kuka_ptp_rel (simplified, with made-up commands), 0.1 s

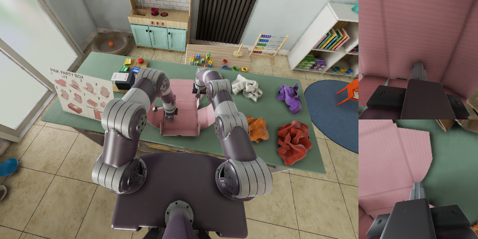R joints -9 91 -10 47 0 53 11, 612 -99 39, 0 0 -100, -3 -100 0, 0. L joints -16 50 38 73 0 19 -76, 450 81 15, 1 0 -100, -100 3 -1, 0. Torso joints 765. Base. Head 3 62. Camera 5 2 841, 47 2 -88, 5 -100 0

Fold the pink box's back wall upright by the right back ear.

R: PTP_REL {A1 0.01, A2 0.05, A3 -0.02, A4 -0.08, A5 0.00, A6 0.06, A7 -0.01}
